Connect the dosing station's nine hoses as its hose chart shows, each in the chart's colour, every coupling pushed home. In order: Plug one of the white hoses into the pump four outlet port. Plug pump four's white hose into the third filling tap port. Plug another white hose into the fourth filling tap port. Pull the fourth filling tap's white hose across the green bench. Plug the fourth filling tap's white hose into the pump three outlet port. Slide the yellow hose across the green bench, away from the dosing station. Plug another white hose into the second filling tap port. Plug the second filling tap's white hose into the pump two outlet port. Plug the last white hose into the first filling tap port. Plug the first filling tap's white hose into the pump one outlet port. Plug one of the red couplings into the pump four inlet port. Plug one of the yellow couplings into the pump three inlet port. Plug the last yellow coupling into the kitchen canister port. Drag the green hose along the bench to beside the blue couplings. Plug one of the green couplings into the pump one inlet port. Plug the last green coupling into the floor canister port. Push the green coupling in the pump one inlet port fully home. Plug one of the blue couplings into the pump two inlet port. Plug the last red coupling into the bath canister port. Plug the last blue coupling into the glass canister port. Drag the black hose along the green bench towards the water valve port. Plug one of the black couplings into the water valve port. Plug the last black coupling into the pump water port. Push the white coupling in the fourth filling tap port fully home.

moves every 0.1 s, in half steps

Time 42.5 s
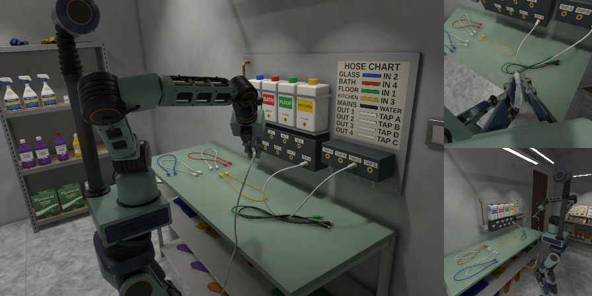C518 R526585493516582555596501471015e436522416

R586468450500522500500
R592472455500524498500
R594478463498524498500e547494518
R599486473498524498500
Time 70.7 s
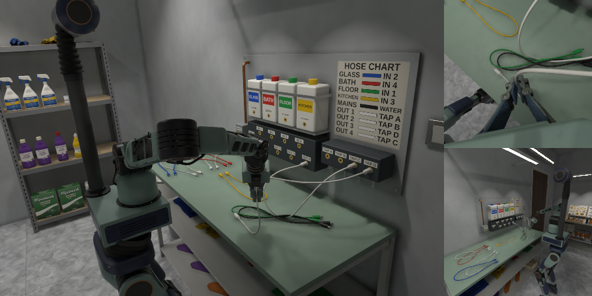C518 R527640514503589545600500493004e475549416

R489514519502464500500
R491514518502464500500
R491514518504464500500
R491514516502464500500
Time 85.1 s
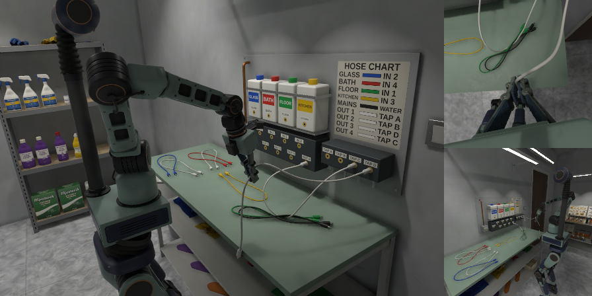C518 R523606490526594521563500422004e437512427

R509464486498536504500e480466541
R509464486498536502500e480466541
R509464486498536502500e482468541
R511464485498536502500e486470543
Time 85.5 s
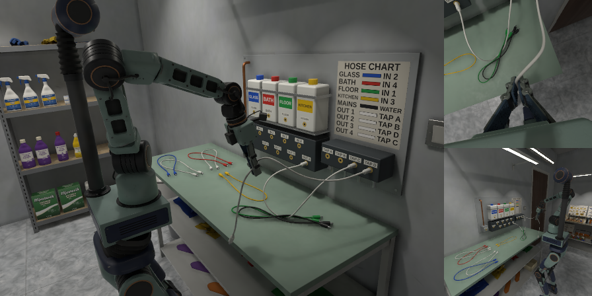C518 R525598487529595512539500408004e433504435

R511468487498536502500
R509470488500536504500
R509472488500536504500
R509476486498536502500
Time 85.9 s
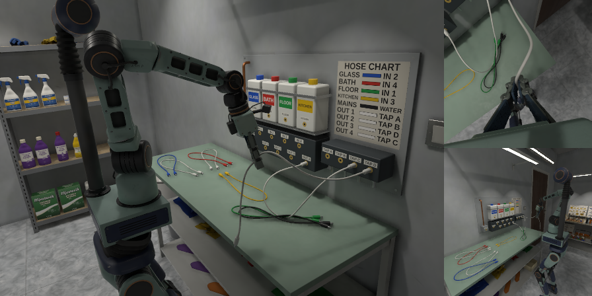C518 R527592484529596505516500401004e431499445

R509482490498536502500
R510486492500536502500
R509490490500536502500
R507496490500536504500
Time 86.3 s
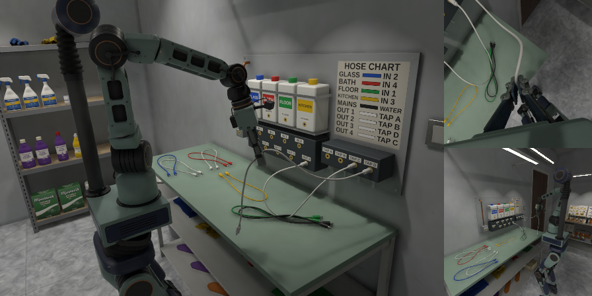C518 R529588481527596496485500401004e431495455

R510498492500538504500
R512500493500536502500
R512502495500536502500
R512502495502536504500
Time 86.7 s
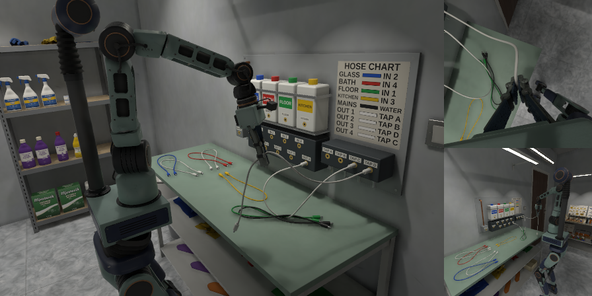C518 R531588480523597489458500409004e434492468

R514500497502536502500e529502513
R514500495502536502500
R512504495502536504500
R514504499502534504500
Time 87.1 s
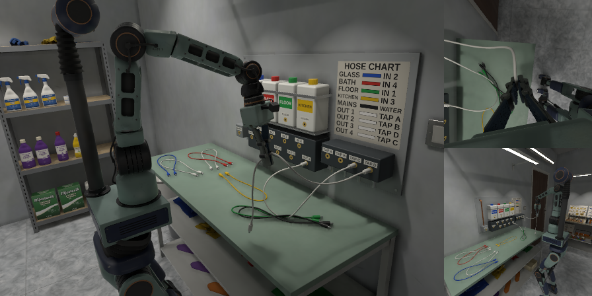C518 R534588479517598486434500425004e441493468

R512504499502532502500
R510504499502528502500
R506502500502518500500
R502500498500506500500
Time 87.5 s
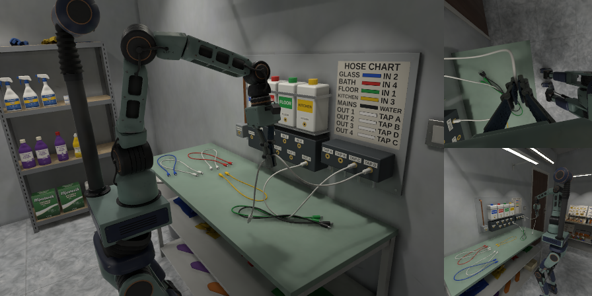C518 R536589479512598484420500439003e447495466

hold
R500500500
hold
hold
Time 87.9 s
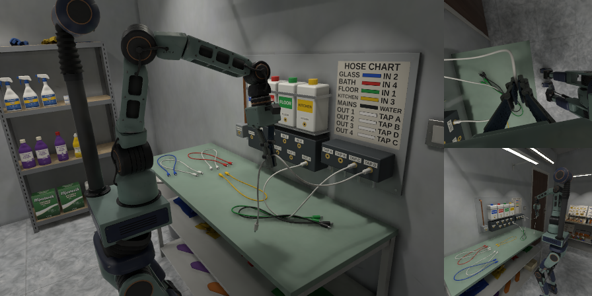C518 R536589479512598484420500440003e447495466

hold
hold
hold
hold
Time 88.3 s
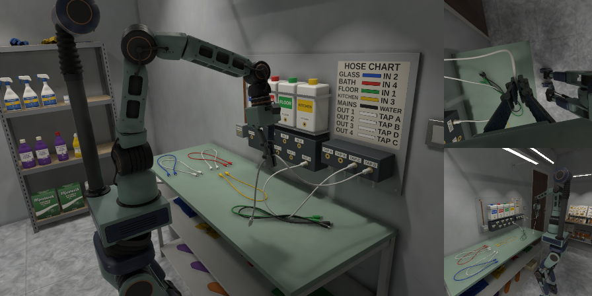C518 R536589479512598484420500440003e447495466

hold
hold
hold
hold
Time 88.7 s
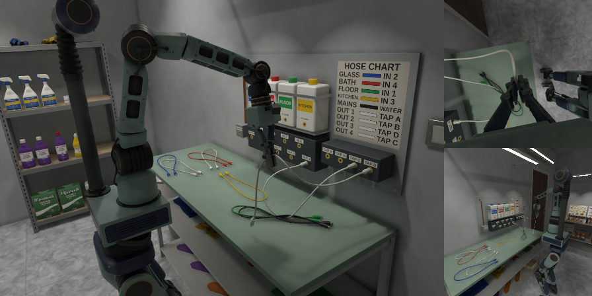C518 R536589479512598484420500440003e447495466

hold
hold
hold
hold
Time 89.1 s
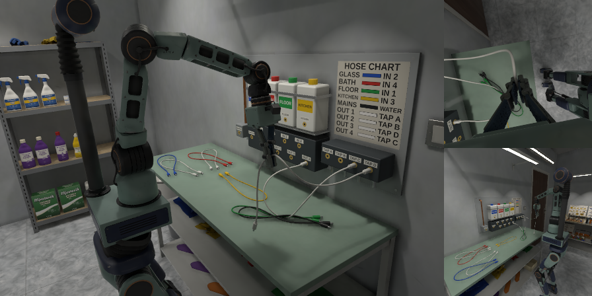C518 R536589479512598484420500440003e447495466

hold
hold
hold
hold
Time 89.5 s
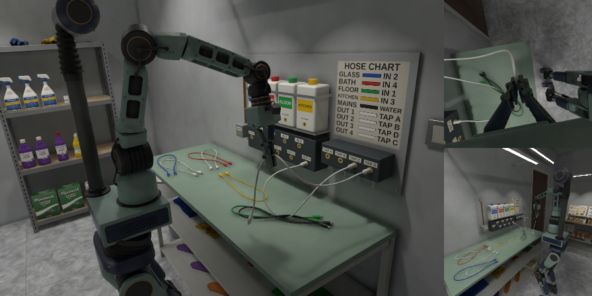C518 R536589479512598484420500440003e447495466

hold
hold
hold
hold
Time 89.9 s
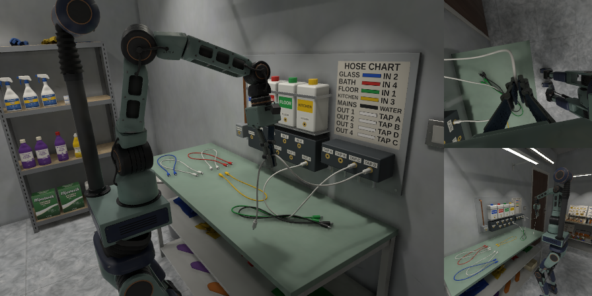C518 R536589479512598484420500440003e447495466

hold
hold
R504526500502502500500
R508556498e531516472
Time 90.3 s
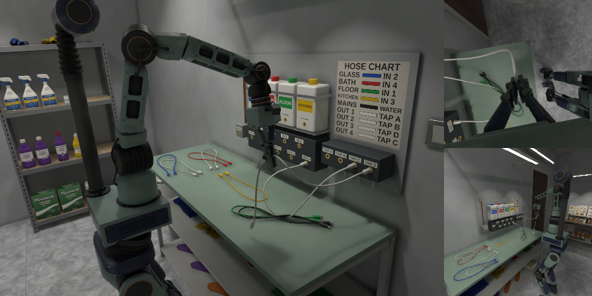C518 R536591479512598484420500440003e448495465

R516580491502502502500e546526464
R519586481502504502500e552530461
R528580465e550534457
R535574446504502500500
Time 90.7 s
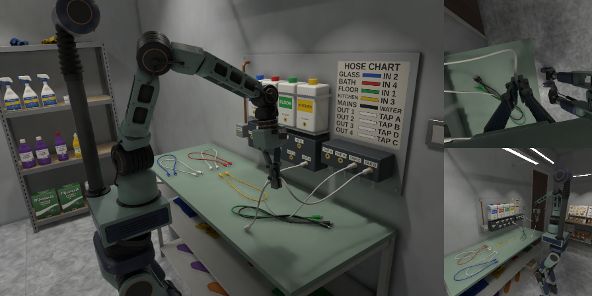C518 R541609474510598485419499442003e460502456

R539572440506502502500
R539574442
R532582454502500500500
R522590465502500500500e546552464
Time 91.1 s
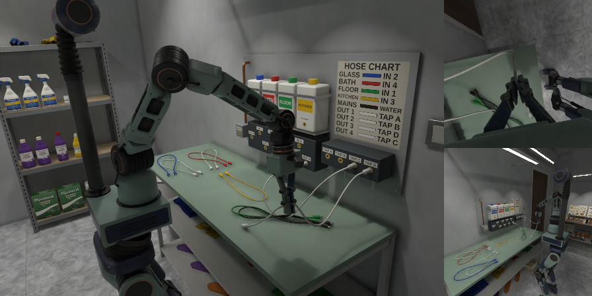C518 R548626462508599488418499443003e471512447

R519596473504500500500
R515596481504500500500
R509592490502500500500
R506588494502500502500e537552484
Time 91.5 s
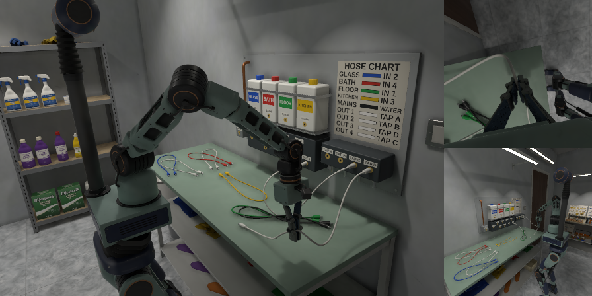C518 R551647458506599490418500443003e481524441

R504578496504500502500e531550482
R502566496e523540487
R500550500502500500500
R500538502502500500540
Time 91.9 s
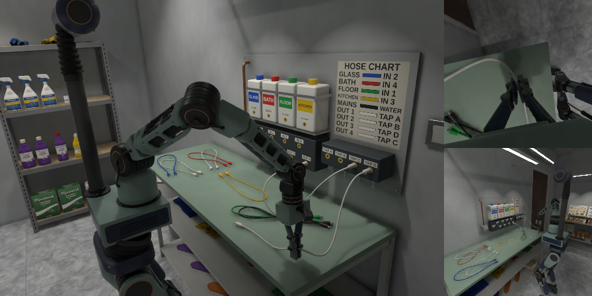C518 R552662457505600493418500443003e487534439

R500522500502500500540
R500506500500500500540
R500498500500500500540
R500500500500500500540
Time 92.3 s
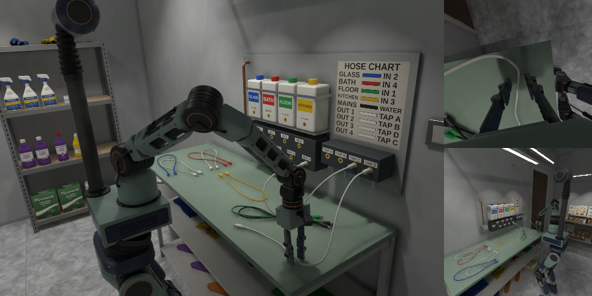C518 R552665457505600493418500443043e488536438

R500500498500500500540
R500500500500500500540
R500500500500500500540
R500500500500500500531
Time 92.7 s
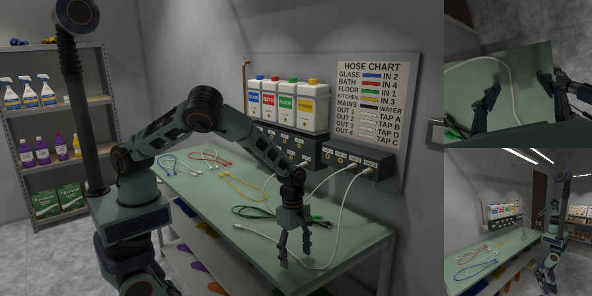C518 R552665457505600493418500443100e488536438

hold
hold
hold
hold
hold
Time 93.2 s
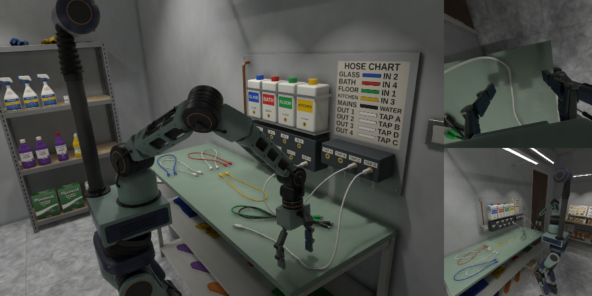C518 R552665457505600493418500443117e488536438

R500476500
R500450502500500500460
R496438506500500500460e474464501
R491440510500498500460e474466501
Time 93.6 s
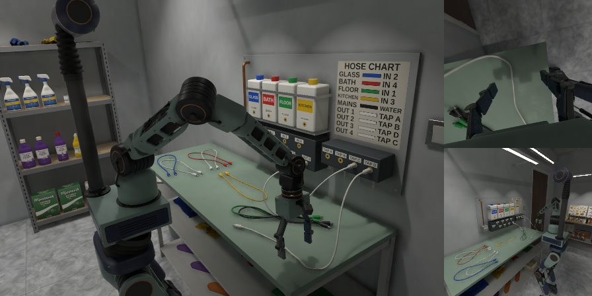C518 R551655458505600493418500443104e484530439

R491454510498490500460
R491470512498480500460
R491480514498472498460
R491484514498468498460
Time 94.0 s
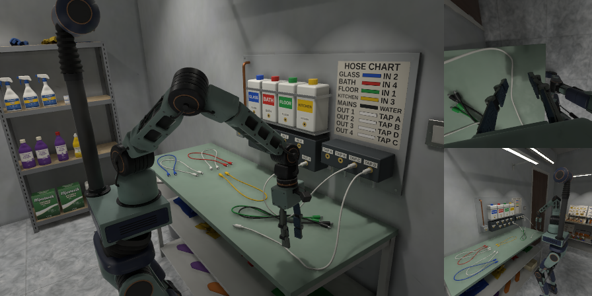C518 R549648460507599493427500432055e480525440

R489484515498464498468
R489486517496464496500e484490495
R489488517498464496500e484490495
R489488517498464496500e484490495
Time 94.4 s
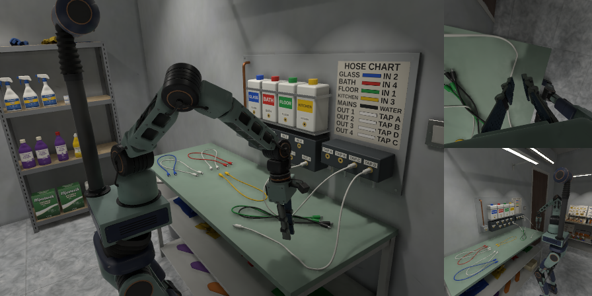C518 R547645464512599493451500413023e476522439

R489490519498466496500
R487492519498466496500
R487492519500464496500
R485492519500464496500
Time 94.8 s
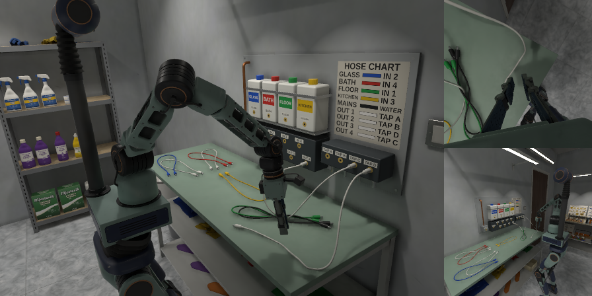C518 R544643468517598496476500403023e473519438

R487494519500464496500
R487494519500464496500e485500485
R487494521500466496500e485502483
R485496521500466496500
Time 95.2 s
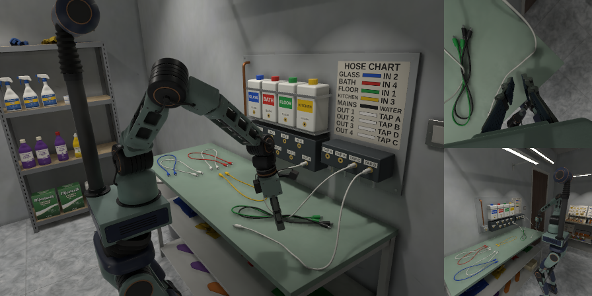C518 R541641473521598500503500400023e469518436

R485498521500464496500
R487496519502464496500
R487496519502464496500
R485498521502464496500
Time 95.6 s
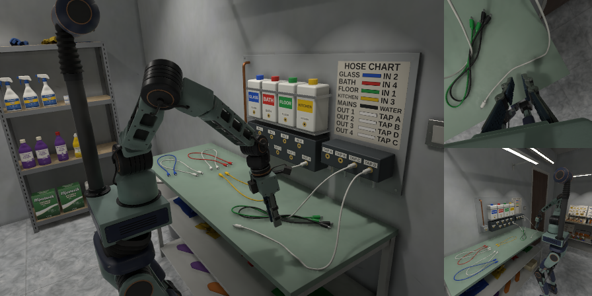C518 R538641477523597507530500405023e466519433

R487498521502466496500e489516475
R487498521502466496500
R485500521502464498500
R485500521502464498500
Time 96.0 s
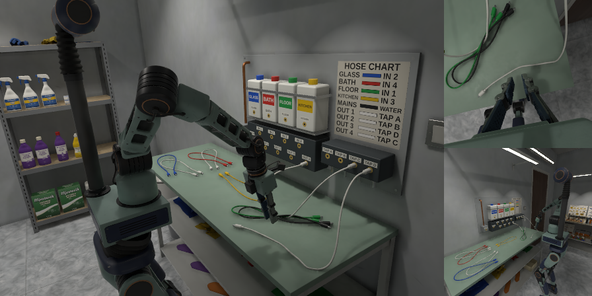C518 R535640482522596514555500416023e464522428

R487500519504464496500
R485500521504464496500
R485500521504466498500e494534468
R487500521504466498500e496538466
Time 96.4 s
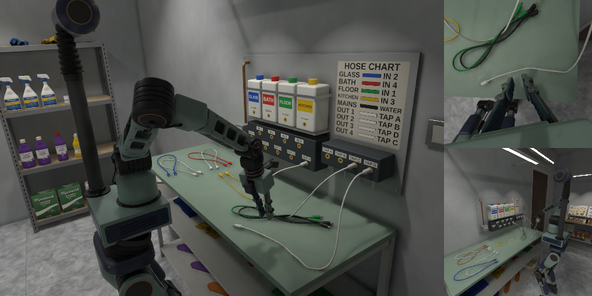C518 R532641487520595522575500434023e462527421

R487500519504464498500e498536470
R485502521504464498500e501536474
R485502521504464498500e501538474
R485502519504464498500e503538478
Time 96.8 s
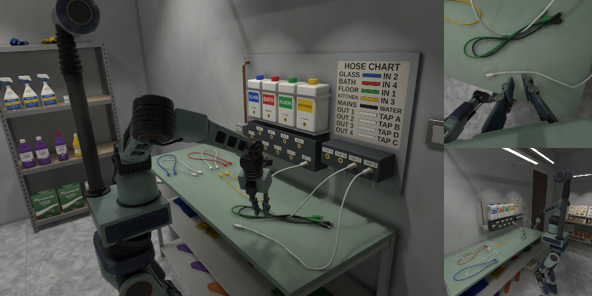C518 R528641491514594530590500457023e462535415

R485502521504466498500e507538480
R485504521504466500500e509540482
R485504521504464500500
R485502521504464500500
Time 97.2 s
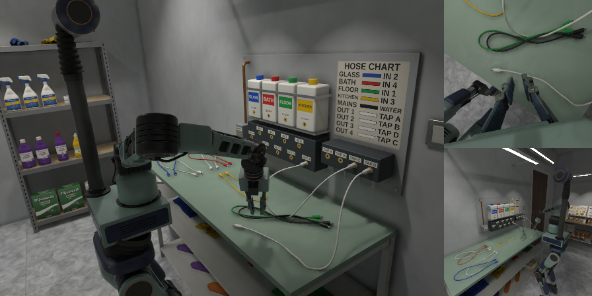C518 R525641496506593535598500483023e464544412

R485502519504466500500
R485504519506464500500
R485506521506464500500
R487506521504466500500
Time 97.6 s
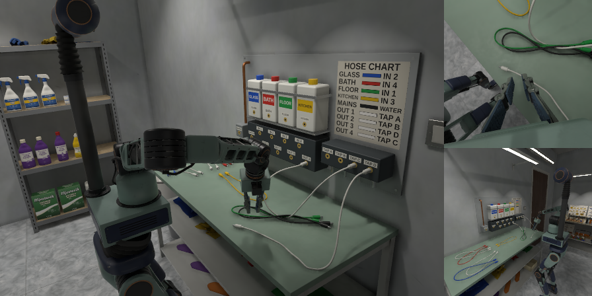C518 R522642500496592539599500510023e467551410

R485506521504466500500e524538501
R485506519504464502500
R485506517504464502500
R487508519504466502500
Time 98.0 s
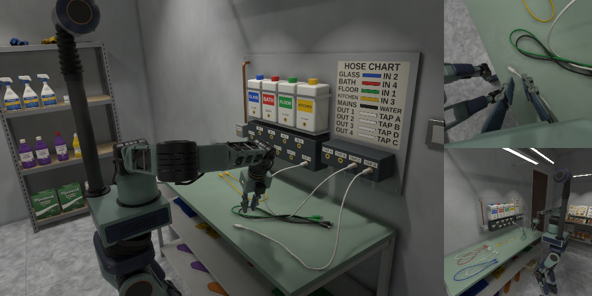C518 R518644504485591540593500536023e473558411

R485508519504466502500
R485508519504464502500
R487510519504464502500
R487512517502464502500
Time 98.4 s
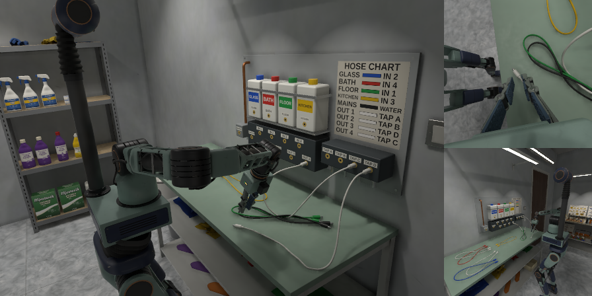C518 R516645508474589537582500557023e480564415

R487512517502464502500e535528524
R487512517502466502500
R487514515502466504500
R489516513502466504500
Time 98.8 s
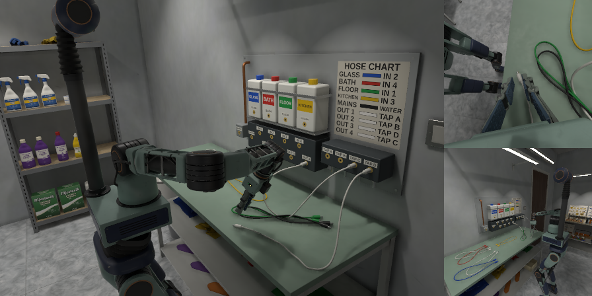C518 R513649512462588529561500579023e488569421

R491518512502468504500
R493516510502472502500
R494522508502484500500
R494528506500494500500e508520508
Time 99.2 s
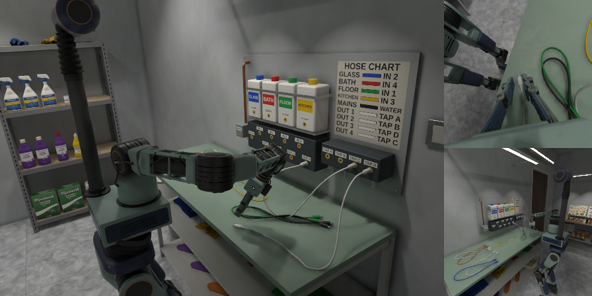C518 R511653514456587524547500588023e493573426

R498520502500498500500e504516504
Re502508502
R500500500
hold
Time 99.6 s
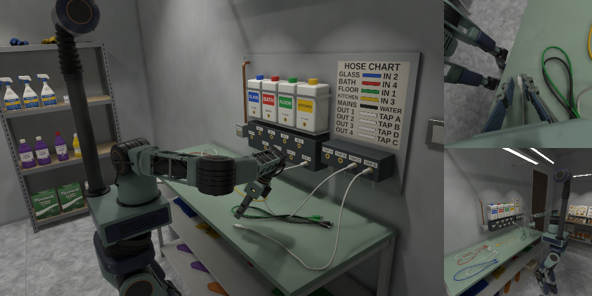C518 R511655514456587523546500589023e494575427

R498504500
R496518502500504500500
R494536502500508500500
R496542502500508500500
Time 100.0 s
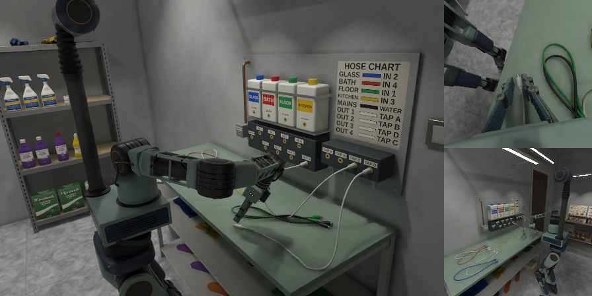C518 R510660514456587525549500587023e493577426

R498540500
R500534502
R500524500
R500512500
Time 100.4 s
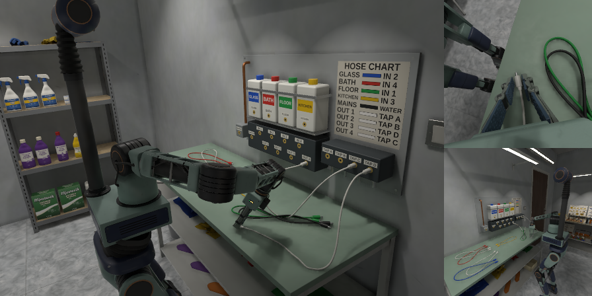C518 R510667515457586525550500586023e494580427

R500504500
hold
R500500500500500500492
hold
hold
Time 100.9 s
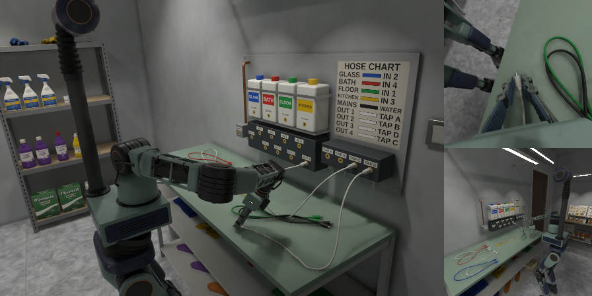C518 R510667515457587525550500586016e494580427

hold
R500502500e502506498
R500514500
R500524500
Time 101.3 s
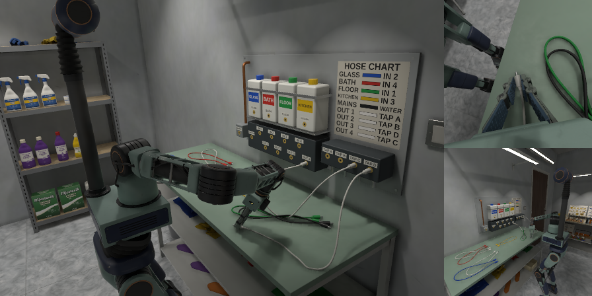C518 R510668515457587525550500586016e494581427

R500520500
R500516500498500500492
R500516500498500500492
R498516500500500498492
